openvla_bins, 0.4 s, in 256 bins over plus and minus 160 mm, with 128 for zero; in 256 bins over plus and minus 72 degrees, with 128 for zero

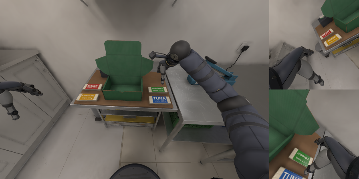R 163 -81 561, 0 73 68, 1 -68 73, 96, tips 15 -12 123, 21 106 124, 4 106 125, -13 107 122, -28 104 102. L -430 58 363, 0 73 68, 6 68 -73, 96, tips 15 12 123, 21 -106 124, 4 -106 125, -13 -107 122, -28 -104 102. Base. Head -3 43. Camera 1258, 0 -73 -68

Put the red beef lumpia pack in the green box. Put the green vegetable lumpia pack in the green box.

128 128 128 128 128 128 255 128 128 128 128 128 128 128 128 128 128 128 128 128 128 128 124 123 142 129 130 123 255 128 128 128 128 128 128 128 128 128 128 128 128 128 128 128 128 128 128 128 128
